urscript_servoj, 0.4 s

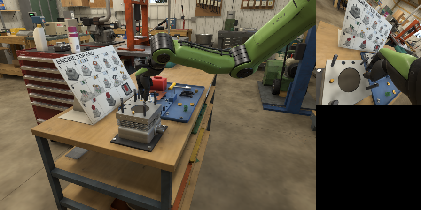R joints 12 40 96 -98 70, 465 -497 962, -3 -7 -100, 25 -97 6, 0, tips 15 38 125, 16 56 126, 7 45 65, -10 42 58. Torso joints 801. Base. Camera 604 180 1240, -25 -88 -42, -96 27 -1
servoj([0.2037, 0.6909, 1.6773, -1.7096, 1.2215])
rq_move(255)
set_thumb([0.015, 0.038, 0.125])
set_index([0.016, 0.056, 0.126])
set_middle([0.007, 0.045, 0.065])
set_ring([-0.010, 0.042, 0.058])
set_torso([0.801])
set_base([0.000, 0.000, 0.0000])

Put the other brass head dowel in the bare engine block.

servoj([0.1949, 0.6880, 1.6686, -1.6894, 1.2192])
set_thumb([0.016, 0.046, 0.122])
set_index([0.017, 0.048, 0.124])
set_ring([-0.010, 0.041, 0.058])
set_base([0.000, 0.000, 0.0001])
